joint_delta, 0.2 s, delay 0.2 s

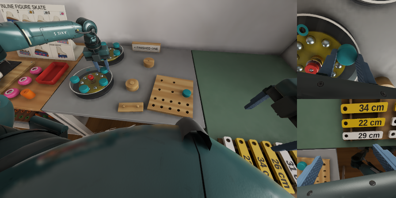R joints 86 68 -69 137 -78 102 139, 301 -240 183, 1 1 -100, -93 -36 -1, 106. L joints 94 61 -107 81 -86 77 -132, 500 409 61, 1 1 -100, 47 -88 0, 39. Torso joints 349. Base. Head 17 54. Camera 96 20 467, 56 17 -81, 30 -96 0

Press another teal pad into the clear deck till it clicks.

R501501501500501500500500 L520502482506513503499462 B500500500 E500500
